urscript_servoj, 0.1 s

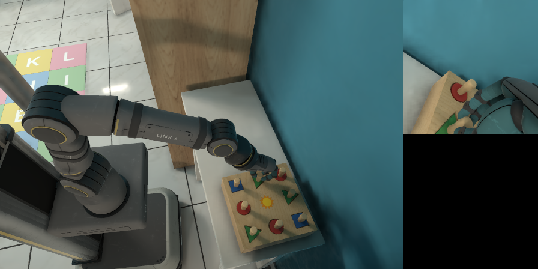R joints 20 4 15 108 -10 30 13, 520 -48 94, 2 -1 -100, 98 -20 2, 8, tips 13 28 104, 20 49 105, 5 49 105. Torso joints 327. Base. Camera 355 -315 725, 3 55 -84, 100 -10 -3
servoj([0.3552, 0.0737, 0.2608, 1.8919, -0.1777, 0.5250, 0.2221])
rq_move(228)
set_thumb([0.013, 0.028, 0.104])
set_index([0.020, 0.049, 0.105])
set_middle([0.005, 0.049, 0.105])
set_torso([0.327])
set_base([0.000, 0.000, 0.0000])

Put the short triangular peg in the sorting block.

servoj([0.3554, 0.0734, 0.2610, 1.8883, -0.1758, 0.5303, 0.2200])
rq_move(229)
set_thumb([0.013, 0.027, 0.104])
set_base([0.000, 0.000, 0.0001])
